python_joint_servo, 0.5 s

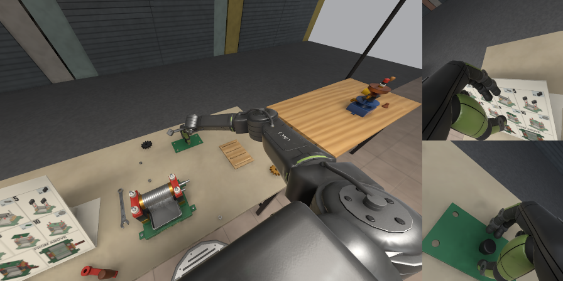R joints 73 27 -97 64 -130 45 -123, 653 -174 830, 0 -1 -100, 100 0 0, 41, tips 15 19 125, 24 75 126, 6 75 125, -10 40 66, -22 39 59. L joints 140 69 -116 125 -102 95 -96, 413 334 1158, 0 0 -100, -82 -57 0, 30, tips 15 -24 125, 24 -70 126, 6 -69 125, -10 -40 66, -21 -39 60. Torso joints 455. Base. Head -28 47. Camera 94 -36 1423, 60 -32 -73, -47 -88 0
right.servo_j([1.281, 0.474, -1.694, 1.115, -2.275, 0.786, -2.145])
right.gripper.move(0.041)
right.move_thumb(0.015, 0.019, 0.125)
right.move_index(0.024, 0.075, 0.126)
right.move_middle(0.006, 0.075, 0.125)
right.move_ring(-0.010, 0.040, 0.066)
right.move_little(-0.022, 0.039, 0.059)
left.servo_j([2.437, 1.211, -2.020, 2.190, -1.774, 1.663, -1.673])
left.gripper.move(0.030)
left.move_thumb(0.015, -0.024, 0.125)
left.move_index(0.024, -0.070, 0.126)
left.move_middle(0.006, -0.069, 0.125)
left.move_ring(-0.010, -0.040, 0.066)
left.move_little(-0.021, -0.039, 0.060)
torso.move(0.455)
base.move(0.000, 0.000, 0.000)
head.move(-0.488, 0.820)

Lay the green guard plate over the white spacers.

right.servo_j([1.276, 0.470, -1.695, 1.109, -2.280, 0.780, -2.142])
right.gripper.move(0.029)
right.move_thumb(0.015, 0.026, 0.125)
right.move_index(0.024, 0.068, 0.126)
right.move_middle(0.006, 0.070, 0.125)
right.move_ring(-0.010, 0.040, 0.065)
right.move_little(-0.021, 0.039, 0.059)
left.move_middle(0.006, -0.070, 0.125)
left.move_little(-0.021, -0.039, 0.059)
